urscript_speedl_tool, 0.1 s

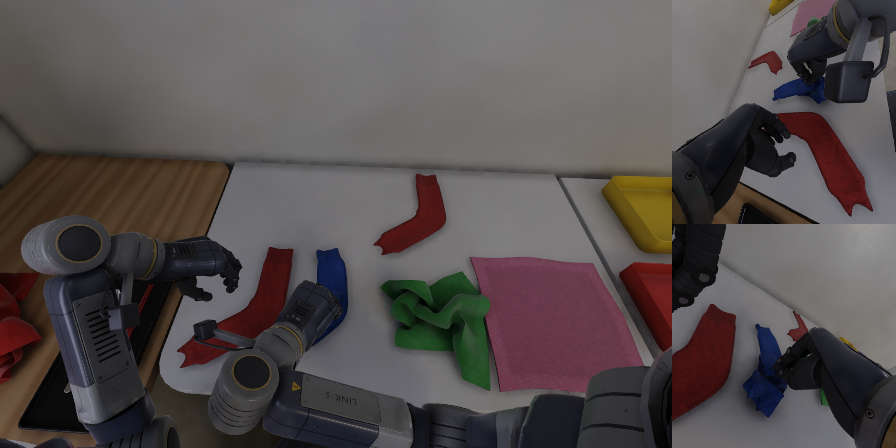R -40 557 241, 15 94 31, 42 -34 84, 0, tips 14 44 123, 22 49 125, 5 52 127, -13 47 121, -28 49 110. L -210 513 256, 0 100 0, -85 0 -52, 23, tips 15 -28 124, 21 -66 125, 4 -67 125, -12 -67 121, -28 -68 109. Base. Head -6 52. Camera 1371, 0 78 62, 100 0 0

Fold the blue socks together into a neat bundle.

speedl(in_tool([0.006, -0.035, 0.027, 0.00, 0.00, 0.00]), a=5) # right
rq_move(255) # right
set_thumb([0.000, 0.000, 0.000]) # right
set_index([0.000, 0.000, 0.000]) # right
set_middle([0.000, 0.000, 0.000]) # right
set_ring([0.000, 0.000, 0.000]) # right
set_little([0.000, 0.000, 0.000]) # right
speedl(in_tool([0.000, 0.000, 0.000, 0.00, 0.00, 0.00]), a=5) # left
rq_move(192) # left
set_thumb([0.000, 0.000, 0.000]) # left
set_index([0.000, 0.000, 0.000]) # left
set_middle([0.000, 0.000, 0.000]) # left
set_ring([0.000, 0.000, 0.000]) # left
set_little([0.000, 0.000, 0.000]) # left
set_base([0.000, 0.000, 0.00])
set_head([0.00, 0.00])
